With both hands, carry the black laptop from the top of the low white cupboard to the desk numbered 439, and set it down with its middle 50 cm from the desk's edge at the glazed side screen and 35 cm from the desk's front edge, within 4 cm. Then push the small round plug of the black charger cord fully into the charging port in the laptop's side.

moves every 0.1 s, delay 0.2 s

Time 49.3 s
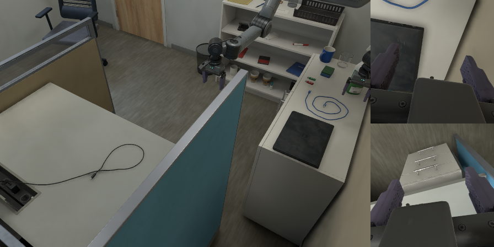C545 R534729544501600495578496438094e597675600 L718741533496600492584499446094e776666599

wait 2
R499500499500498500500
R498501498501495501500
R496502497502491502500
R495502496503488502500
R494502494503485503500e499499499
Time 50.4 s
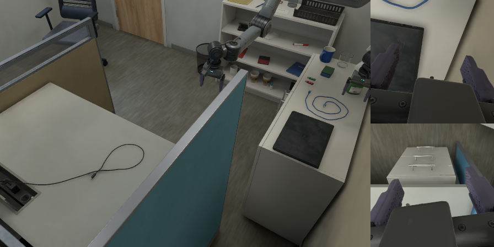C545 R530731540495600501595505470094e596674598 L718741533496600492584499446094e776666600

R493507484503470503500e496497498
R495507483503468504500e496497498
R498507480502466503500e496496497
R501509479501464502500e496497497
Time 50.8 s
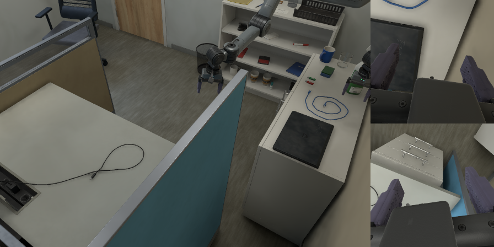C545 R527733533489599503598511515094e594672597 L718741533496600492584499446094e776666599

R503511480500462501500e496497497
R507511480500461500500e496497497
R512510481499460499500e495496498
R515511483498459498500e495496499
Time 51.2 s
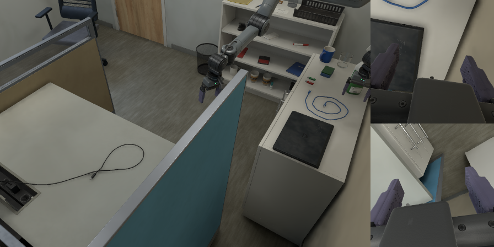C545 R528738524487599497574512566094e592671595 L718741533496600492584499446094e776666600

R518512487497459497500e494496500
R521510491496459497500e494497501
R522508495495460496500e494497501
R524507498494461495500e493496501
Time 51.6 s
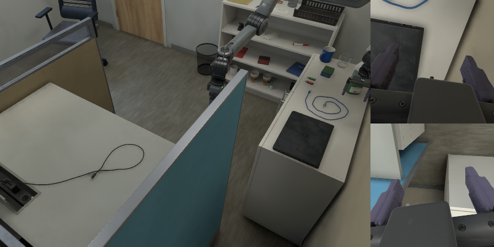C545 R536743518495599487521513597094e589669595 L718741533496600491584499446094e776666599

R525505502493463494500e493496501
R525502505492465494500e493497502
R525500507492468494500e493497502
R524499508492470494500
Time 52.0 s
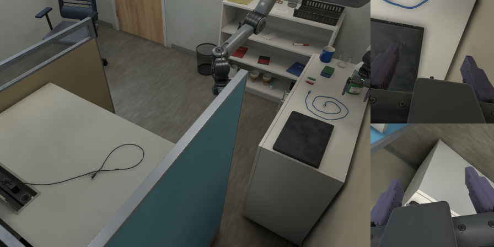C545 R547745518512597479467524591094e587668596 L718741533496600492584499446094e776666599

R522497508491473494500
R520496508492477495500
R518496509493481496500
R515496508494484496500
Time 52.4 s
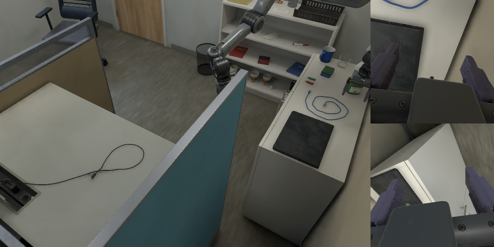C545 R557744522529592475436538566094e584667597 L718741533496600492584499446094e776666599

R511497507495488496500
R507497504496492497500
R505498502498495499500
hold
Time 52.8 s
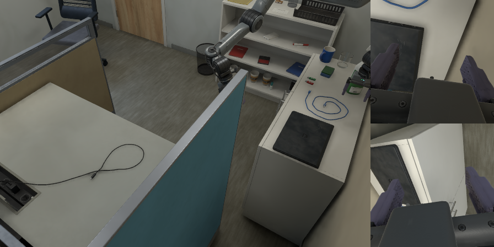C545 R562742525539589474426546549094e583666597 L718741533496600492584499446094e776666599

hold
hold
B500499502
B499496507
R500500501 B497491516
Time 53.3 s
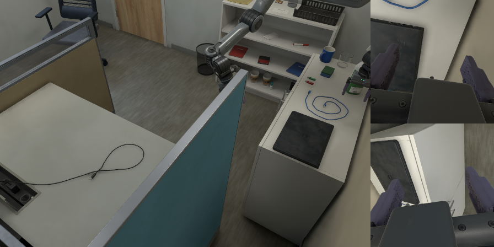C545 R563742525539589475425547548094e583666597 L718741533496600492584499446094e776666600

B495485526
B493480534
B492476542
B492472550
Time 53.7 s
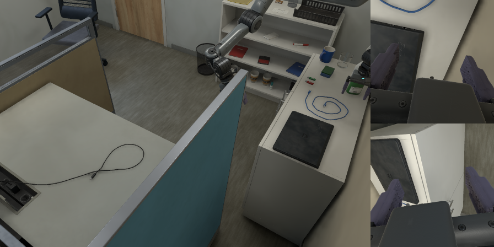C545 R565742522541589477423547543094e580666595 L719741539497600491587499451094e772666611

B491467557
B490463563
B489461568
B488459573
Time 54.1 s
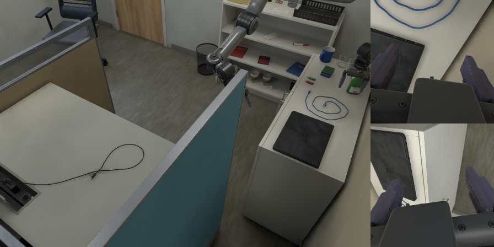C545 R570742513544589484417547530094e573666587 L720741555498600491594499466094e759666637

B488456576
B488454579
B488454580
B488454580
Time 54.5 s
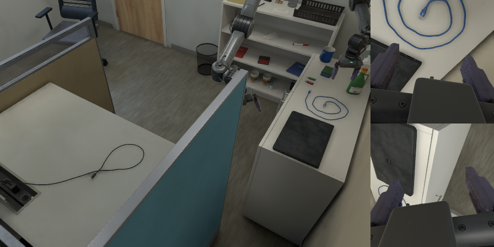C545 R581742504546588494412547511094e566666576 L717741578500600491599499488094e736666667

B488454579
B488456577
B488457575
R501500499500500499500 B489459571
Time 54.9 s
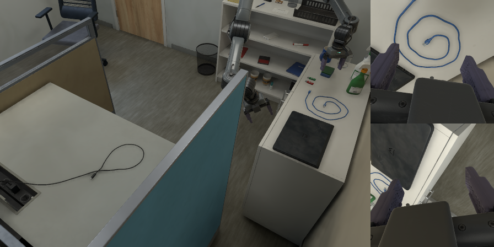C545 R594742496546589506412546489094e562666563 L708741602502600491599499512094e705666692

B489462566
B490466561
B491469555
B492473547
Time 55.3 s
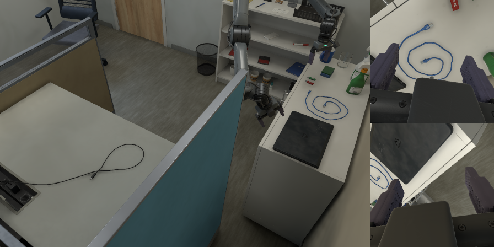C545 R606742492544588516417547471094e562666551 L695741620504600492594499533094e675666707

B493478539
B495482531
B496487523
B497492514
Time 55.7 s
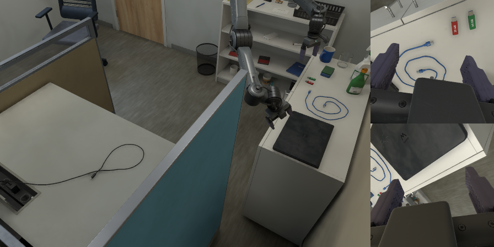C545 R615742491542588522422547459094e562666543 L686741630505600492589499546094e655666713

B499496506
B500493509
B501482522
B501469537
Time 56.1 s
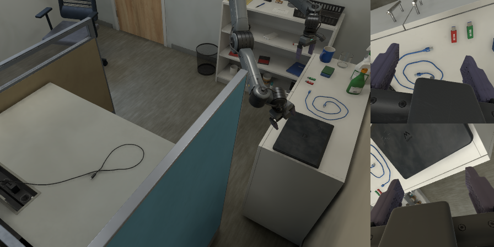C545 R617742491541588523423547456094e563666541 L683741632506600493587499550094e649666714

B502458550
B503450561
B503444568
B504441571
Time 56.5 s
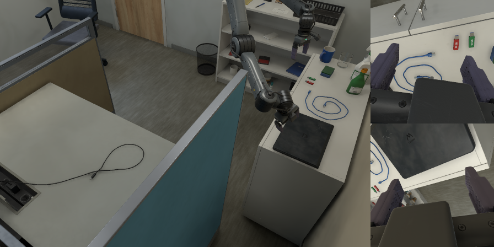C545 R623742485538588528429547447094e563666527 L670741634506600493580499560094e623666710

B504441570
B504445567
B503451560
B502458551
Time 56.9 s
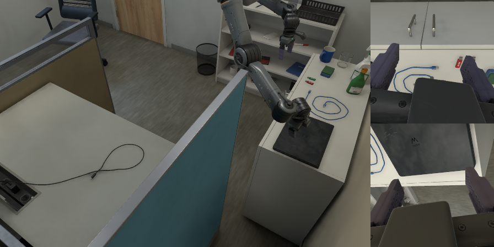C545 R634742478531588536442547433094e567666506 L648741633508600495565499576094e586666698

B502468539
B501481524
B500493510
hold
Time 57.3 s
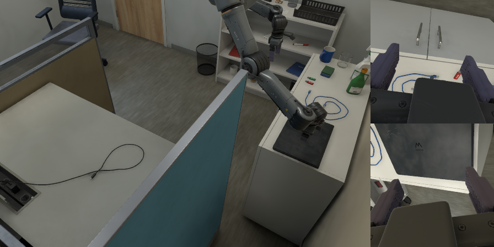C545 R643742474525588540452547426094e571666494 L634741630508600496554499584094e567666687

hold
hold
hold
hold
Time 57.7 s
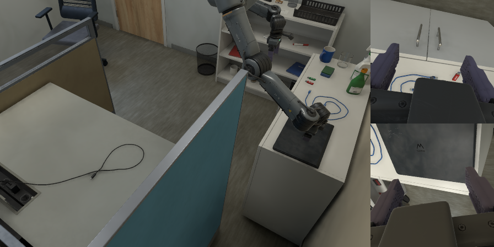C545 R644742475525588540453547425094e571666494 L634741630509600496553499585094e567666687

hold
L500500499
L501501497499498500500
L502503494498495500500e503503497
L502505491497493501500e505505496
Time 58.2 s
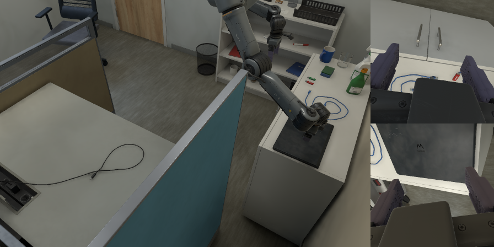C545 R643742475525588540453547425094e571666494 L634741630509600496553499585094e567666687

L503507487496491501500e506506494
L505508483495489502500e507508492
L505508480494487502500e509510490
L506509478493484503500e510510490
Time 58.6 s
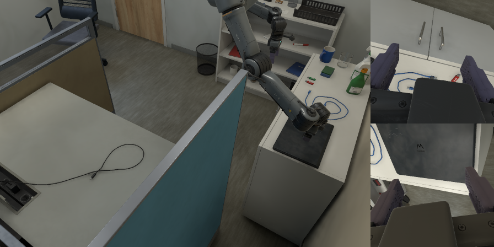C545 R643742475525588540453547425094e571666494 L635744625508599492542504591094e569669684

L507510475493482504500e511512488
L508510470492481504500e513512487
L509510467491479505500e514513486
L509510465491478506500e516513484
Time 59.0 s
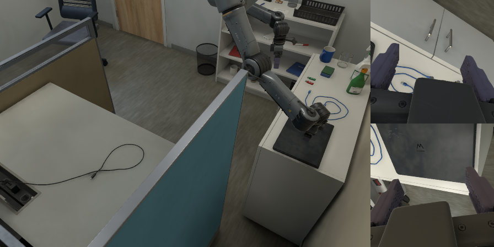C545 R644742475525588540453547425094e571666494 L638748615506598483518515597094e574674679

L510509462491477508500e518513482
L511508459490475509500e520513480
L512507456490474510500e521512480
L511506455491474511500e523512479
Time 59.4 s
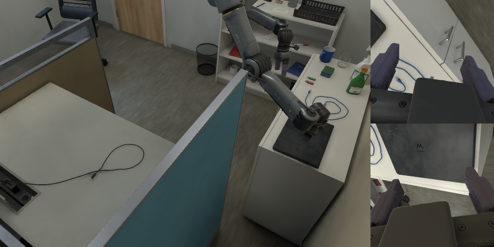C545 R643742475525588540453547425094e571666494 L642752598503596471481529594094e582680671

L511503454491474513500e524511478
L512501452490474514500e525510476
L512500451491474515500e526508475
L511498451492474517500e527506475
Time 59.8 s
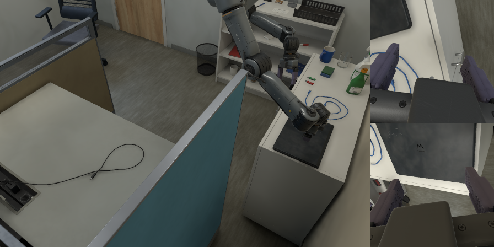C545 R643742475525588540453547425094e571666494 L647754578500591459441533574094e593685661

L511496451492474518500e527504475
L512495452493474518500e528502475
L511493453494475519500e528501474
L511491454495476520500e528499474
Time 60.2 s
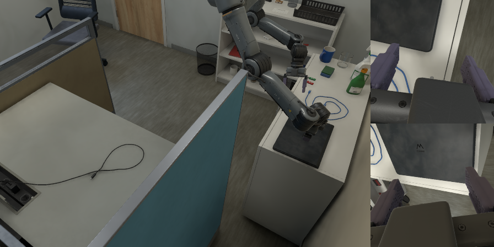C545 R644742475525588540453547425094e571666494 L652754556496585447411521540094e605687650

L511490457496477520500e529497475
L510490461497478520500e528495476
L510490465498480520500e528493477
L509491469499482520500e529491478
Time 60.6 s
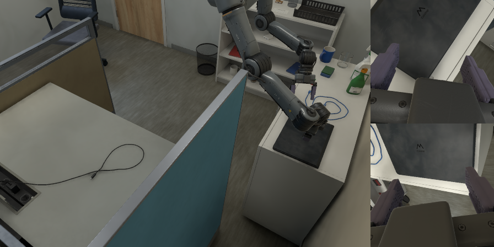C545 R644742475525588540453547425094e571666494 L657750536492579439400493505094e617686638

L510491474501483519500e529490480
L510492481503485517500e529489483
L511494488505487516500e529487485
L512496495507488515500e528486487
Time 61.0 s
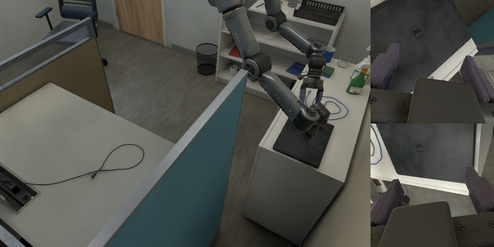C545 R644742475525588540453547425094e571666494 L661746523486576436409465478094e630682629

L513497500508489514500e527485489
L514498506509489513500e526485491
L515498510510490511500e525484493
L515499513510491510500e523484494
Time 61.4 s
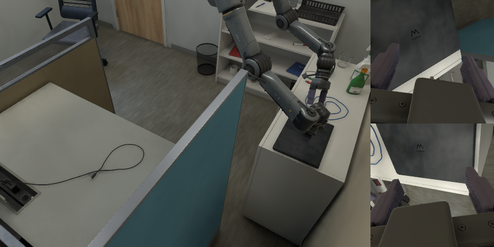C545 R643742475525588540453547425094e571666494 L667744522480579442424450458094e642675624

L516499515510491509500e521485495
L516498516510492507500e519486496
L514497515509493506500e517487497
L513497514508493505500e514488498
